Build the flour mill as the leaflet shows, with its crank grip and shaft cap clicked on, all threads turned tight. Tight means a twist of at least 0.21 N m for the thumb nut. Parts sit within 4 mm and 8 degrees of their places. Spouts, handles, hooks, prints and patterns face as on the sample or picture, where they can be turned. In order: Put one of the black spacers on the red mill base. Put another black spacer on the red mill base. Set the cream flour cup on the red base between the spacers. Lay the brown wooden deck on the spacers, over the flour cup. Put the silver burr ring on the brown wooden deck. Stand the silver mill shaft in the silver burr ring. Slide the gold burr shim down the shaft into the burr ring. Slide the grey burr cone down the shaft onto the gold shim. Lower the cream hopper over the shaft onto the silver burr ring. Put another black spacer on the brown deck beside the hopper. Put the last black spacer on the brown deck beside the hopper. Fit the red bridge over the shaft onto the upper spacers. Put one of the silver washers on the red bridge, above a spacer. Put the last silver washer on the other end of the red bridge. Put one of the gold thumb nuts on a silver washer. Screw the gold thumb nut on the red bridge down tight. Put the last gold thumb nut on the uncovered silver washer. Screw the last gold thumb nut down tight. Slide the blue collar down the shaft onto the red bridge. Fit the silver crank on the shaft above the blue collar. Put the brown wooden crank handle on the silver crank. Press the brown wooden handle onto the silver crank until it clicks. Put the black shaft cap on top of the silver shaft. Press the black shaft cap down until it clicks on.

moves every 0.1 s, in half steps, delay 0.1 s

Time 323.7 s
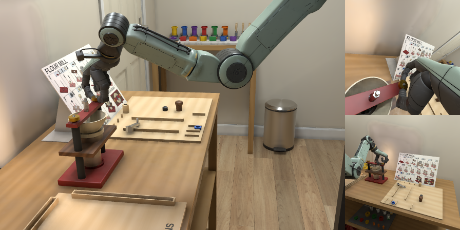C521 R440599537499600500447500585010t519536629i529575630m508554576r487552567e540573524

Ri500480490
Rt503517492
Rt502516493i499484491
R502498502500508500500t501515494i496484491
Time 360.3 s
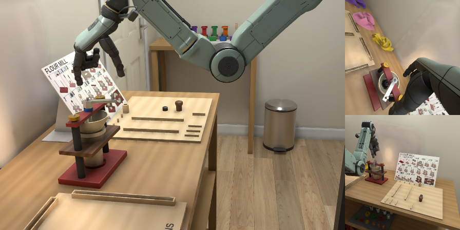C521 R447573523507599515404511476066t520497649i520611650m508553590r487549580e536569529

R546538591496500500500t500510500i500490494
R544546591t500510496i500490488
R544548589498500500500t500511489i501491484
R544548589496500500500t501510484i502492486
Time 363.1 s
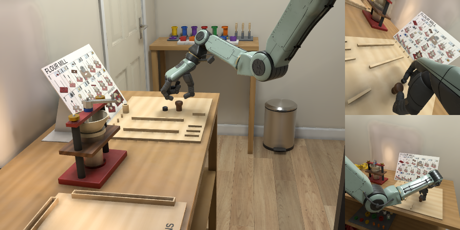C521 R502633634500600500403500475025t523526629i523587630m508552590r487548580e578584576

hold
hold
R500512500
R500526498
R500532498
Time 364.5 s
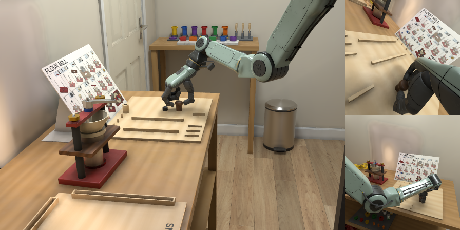C521 R502639634500600500403500475020t522529629i523583630m508552590r487548580e579585575

Ri500495500
Ri500495500
Rt500498499i500499499
Rt500502498i500497498m500500498r500500498
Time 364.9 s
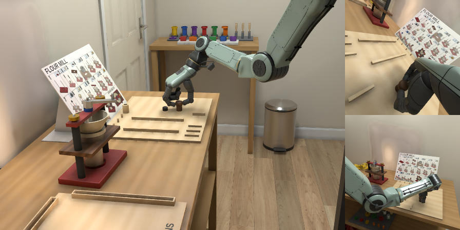C521 R502639634500600500403500475016t522531629i523579631m508552590r487548580e579585575

Rt501506498i501494497m500499496r500500496
Rt501508498i501493497
Rt500508498i501492497m500500496r500500496
Rt500508498i501491498m500500496r500500497
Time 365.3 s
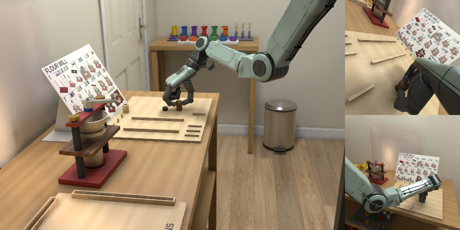C521 R502639634500600500403500475013t523532628i523578630m508552586r487549576e579585575

Rm500500496r500500497
Rm500500496r500501497
Rm500500496r500501497
R500498500
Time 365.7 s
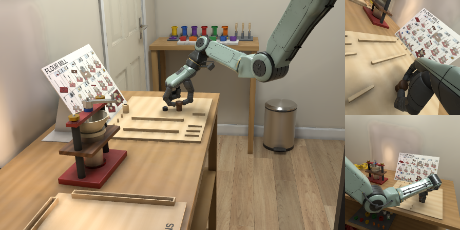C521 R502639634500600500403500475013t523533629i523578631m508552581r487549572e579585575

R500484500m500501497r500501497
R498466498
R493442486
R488426471i502491496m500501498r499501499
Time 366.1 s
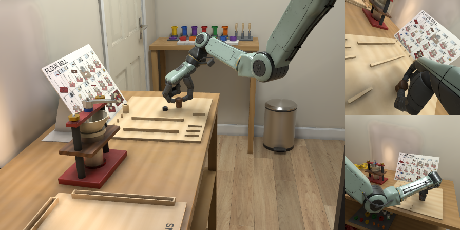C521 R501634633500600501403500475013t523533629i523578631m508553577r487550568e578585575

R479434445498500500500
R467448422
R463456412
R463460412498500502500
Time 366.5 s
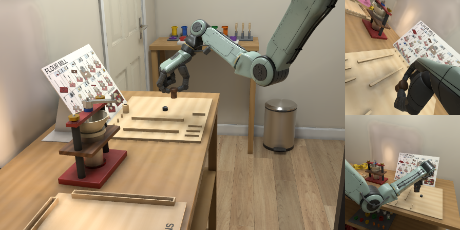C521 R496620620499600500403499475014t523533629i524578631m508554575r486551568e577587570

R463460412
R465460412
R463460412498498502500
R463462412
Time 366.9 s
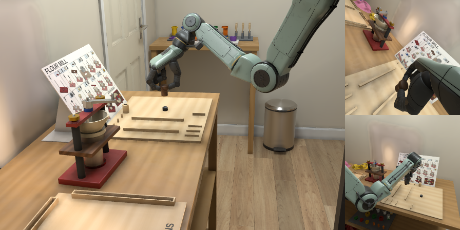C521 R487611600498600500403498475014t523533629i524578631m508554575r486551568e576589562

R465462412498500502500
R465460414
R463458414498500502500
R463458414
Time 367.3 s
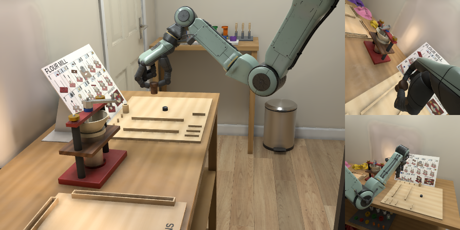C521 R479602581497600500403497475014t523533629i524578631m508554575r486551568e572590555

R463460412500498502500
R465460412500498502500
R465460412498500502500
R463458412498500504500
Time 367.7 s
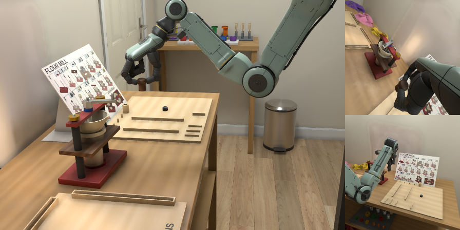C521 R471593561496600500403496474014t523533629i524578631m508554575r486551568e566589550

R463460412
R465460414
R465460414498500502500
R465460414
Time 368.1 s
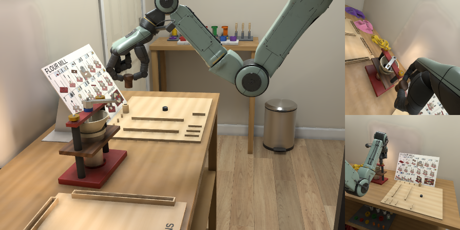C521 R462584542494600500404494474014t523533629i524578631m508554575r486551568e558586543

R465464416498498502500
R469472422
R479496449500500502500
R491518479
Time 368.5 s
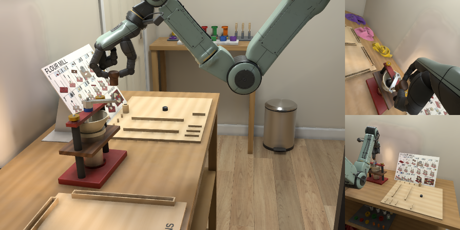C521 R455577524493600499404493474014t523533629i524578631m508554575r486551568e550581535

R500518496
R502506502
hold
R500500500
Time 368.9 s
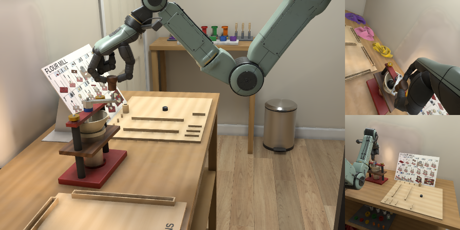C521 R454580523493600499404493474014t523533629i524578631m508554575r486551568e551582534

hold
hold
hold
hold
hold
